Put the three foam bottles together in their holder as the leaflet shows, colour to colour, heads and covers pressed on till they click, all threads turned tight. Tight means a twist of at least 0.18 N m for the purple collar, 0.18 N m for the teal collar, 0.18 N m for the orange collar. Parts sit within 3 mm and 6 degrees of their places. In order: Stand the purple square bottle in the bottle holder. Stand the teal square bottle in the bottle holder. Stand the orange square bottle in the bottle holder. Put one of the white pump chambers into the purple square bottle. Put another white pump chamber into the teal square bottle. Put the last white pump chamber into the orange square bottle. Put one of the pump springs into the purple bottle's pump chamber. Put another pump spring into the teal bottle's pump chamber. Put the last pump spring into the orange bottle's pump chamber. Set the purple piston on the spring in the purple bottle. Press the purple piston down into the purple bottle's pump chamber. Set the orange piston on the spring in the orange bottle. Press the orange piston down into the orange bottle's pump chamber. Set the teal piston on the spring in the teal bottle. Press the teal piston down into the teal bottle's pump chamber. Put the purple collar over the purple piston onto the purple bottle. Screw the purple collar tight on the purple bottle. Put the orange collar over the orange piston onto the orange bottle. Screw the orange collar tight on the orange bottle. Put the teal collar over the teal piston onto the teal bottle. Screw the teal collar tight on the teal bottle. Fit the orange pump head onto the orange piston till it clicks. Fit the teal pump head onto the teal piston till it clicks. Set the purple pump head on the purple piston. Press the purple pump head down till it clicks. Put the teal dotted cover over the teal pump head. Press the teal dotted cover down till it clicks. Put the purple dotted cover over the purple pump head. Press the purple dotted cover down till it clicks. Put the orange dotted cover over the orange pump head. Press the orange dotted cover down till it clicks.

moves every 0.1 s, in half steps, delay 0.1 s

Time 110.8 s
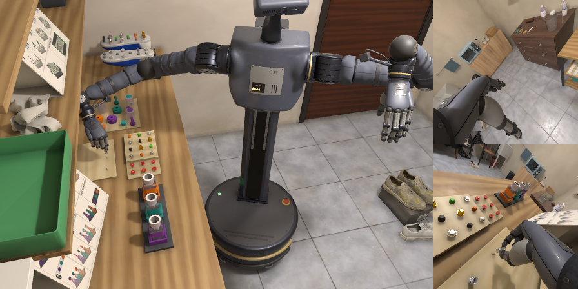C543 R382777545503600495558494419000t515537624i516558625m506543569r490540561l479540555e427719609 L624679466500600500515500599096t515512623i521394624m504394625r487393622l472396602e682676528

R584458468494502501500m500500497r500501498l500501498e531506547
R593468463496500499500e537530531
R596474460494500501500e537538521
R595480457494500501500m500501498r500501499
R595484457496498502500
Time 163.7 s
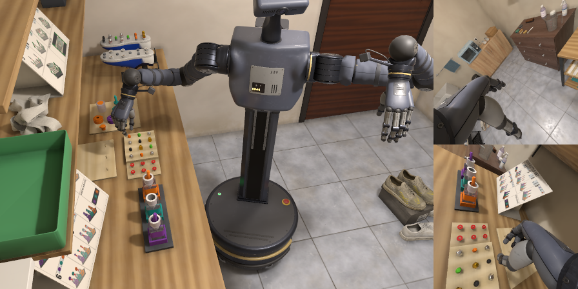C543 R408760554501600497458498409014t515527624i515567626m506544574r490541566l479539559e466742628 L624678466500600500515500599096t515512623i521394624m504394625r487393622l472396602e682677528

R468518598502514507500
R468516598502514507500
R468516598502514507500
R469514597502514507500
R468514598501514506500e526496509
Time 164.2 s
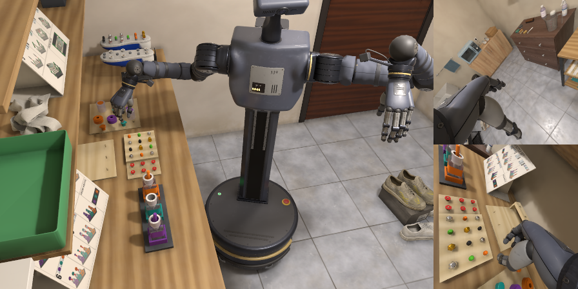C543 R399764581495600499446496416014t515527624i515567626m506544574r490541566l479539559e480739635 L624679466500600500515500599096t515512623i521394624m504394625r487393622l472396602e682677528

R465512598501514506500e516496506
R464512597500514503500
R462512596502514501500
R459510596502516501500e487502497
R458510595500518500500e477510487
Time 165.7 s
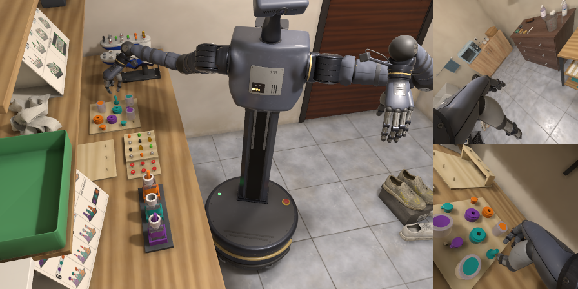C543 R372775646495600496419494442014t515527624i515567626m506544574r490541566l479539559e466731637 L624678466500600500515500599096t515512623i521394624m504394625r487393622l472396602e682677528

hold
R500504500
R500514500
R501526498
R501532498
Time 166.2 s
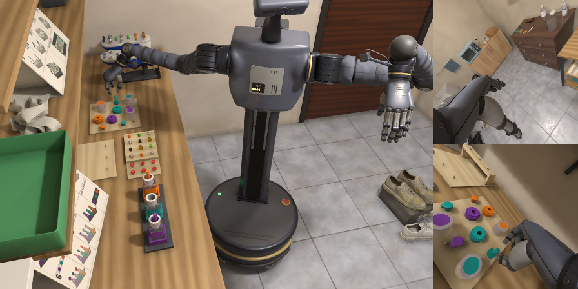C543 R372777646495600496419494442014t515527624i515567626m506544574r490541566l479539559e466731637 L624679466500600500515500599096t515512623i521394624m504394625r487393622l472396602e682677528

R500534500
R500528500
R500522500
R500512500
hold
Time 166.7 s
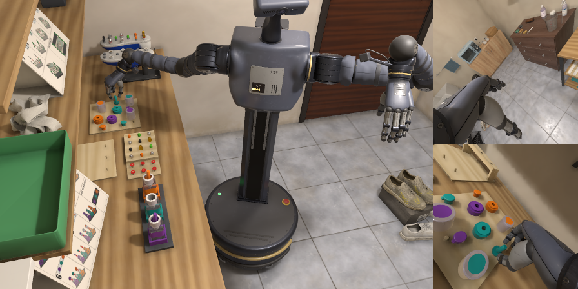C543 R372784646495600496419494442014t515527624i515567626m506544574r490541566l479539559e465734635 L624678466500600500515500599096t515512623i521394624m504394625r487393622l472396602e682677528

hold
Rt500503500i500495500
Rt500504500i501494500
Rt500504500i501494499
Rt500504500i501493499
Rt500503500i500495500
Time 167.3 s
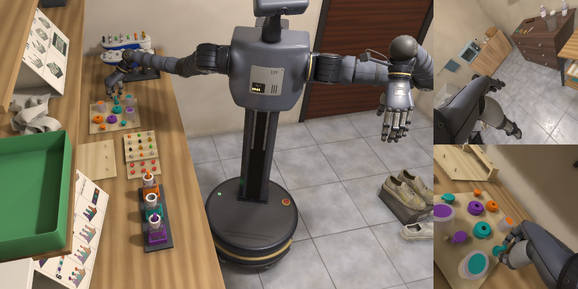C543 R372784646495600497419494442007t515530624i516561625m506544574r490541566l479539559e465734635 L624679466500600500515500599096t515512623i521394624m504394625r487393622l472396602e682677528

Rt500503500
Rt499504500i500496500
Rt500502500i501497499
Rt500507498i501492497m500500498r500500499l500500499
Rt501512496i502487495m500500497r500500497l500500497
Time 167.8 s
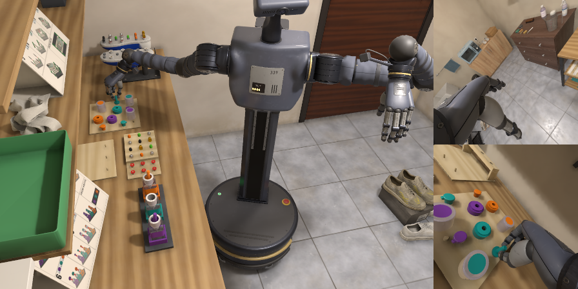C543 R372784646495600497419494442002t515533625i516557626m506544574r490541566l479539559e465734635 L624679466500600500515500599096t515512623i521394624m504394625r487393622l472396602e682677528

R500498500t501513495i502487495m500500497
R500484500t502514495i503486495m500500497r500500497l501500497
R501466496m500500497r500500497l501501498
R501448483i502486495m500500497l501501498
R502436466501502498500m500500497r500500497l500500498
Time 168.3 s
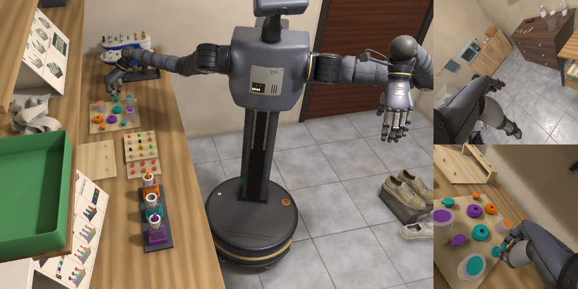C543 R372779645495600497419494442001t515534624i518556625m506544569r490541561l479540555e465733636 L624678466500600500515500599096t515512623i521394624m504394625r487393622l472396602e682677528

R503436440
R503444417503500500500t502513496m500500497r500500497l500500498
R505454406503502500500
R506462399501502498500
R507470397m500500497r499501498l500501499e497514487
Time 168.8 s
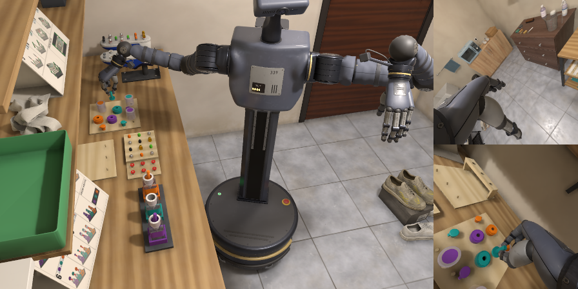C543 R373764625496600499418496443001t515534624i516555625m507544565r490540558l479540553e470733638 L624679466500600500515500599096t515512623i521394624m504394625r487393622l472396602e682677528

R507476397501502498500
R510480397
R513482396500500497500m500501499r500502499l500501499
R514484395500500497500
R514486395
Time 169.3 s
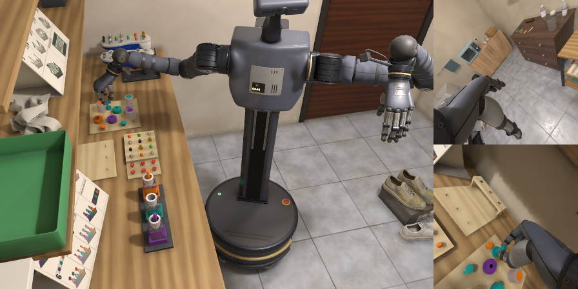C543 R376758597497600500417498444001t515534624i516555625m507545562r490542556l478542551e468736635 L624679466500600500515500599096t515512623i521394624m504394625r487393622l472396602e682676528

R518488396500500497500
R521488396
R523488397501500496500
R527490398
R530492401500498497500
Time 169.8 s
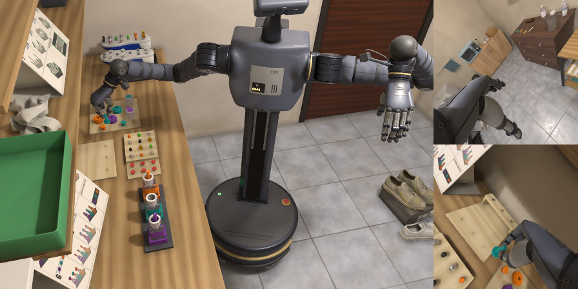C543 R382754568500600501417501444001t515534624i516555625m507545562r490543556l478542551e459737628 L624679466500600500515500599096t515512623i521394624m504394625r487393622l472396602e682676528

R535492402498498496500
R539490403499498494500
R543492404499496494500
R546494406498496496500
R550494409498496496500
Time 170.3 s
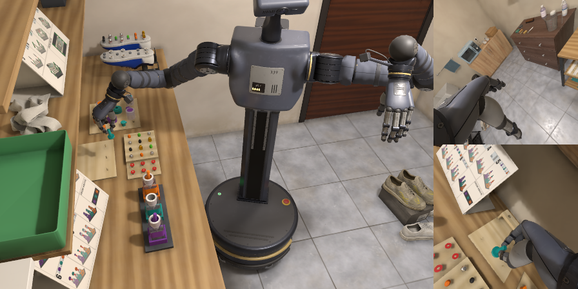C543 R392752541504600501418503442001t515534624i516555625m507545562r490543556l478542551e447738618 L624679466500600500515500599096t515512623i521394624m504394625r487393622l472396602e682676528

R552494408498494496500
R557496409497494497500
R558496411497494497500
R560496412497494497500
R559496413497494500500
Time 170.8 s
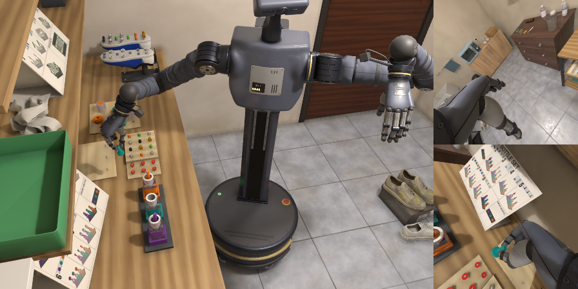C543 R407751515506600499421504438001t515534624i516555625m507545562r490543556l478542551e436736605 L624679466500600500515500599096t515512623i521394624m504394625r487393622l472396602e682676528

R559496413499494502500e457474436
R558496411497494503500e456470427
R558498411496494505500
R558500411496494505500
R557500409498494506500
